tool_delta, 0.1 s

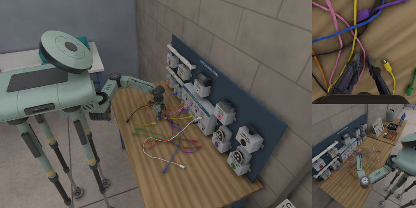R 18 1054 1128, 0 100 0, -34 0 -94, 20. Base. Camera 1072, 0 63 77, 100 0 0

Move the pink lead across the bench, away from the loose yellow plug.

R500500500500500500500 B500500500
